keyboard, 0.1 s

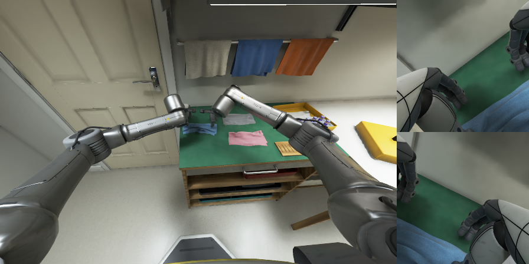R 83 530 604, -10 99 8, 12 -7 99, 44, tips 14 21 134, 25 81 135, 7 81 135, -11 82 131. L -62 530 619, 11 99 6, -9 7 -99, 43, tips 14 -21 134, 25 -80 135, 7 -81 135, -11 -82 131. Base. Head -4 45. Camera 565, 0 72 70, 100 0 0

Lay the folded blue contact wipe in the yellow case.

R> f2 w1 q1 L> f2 q1
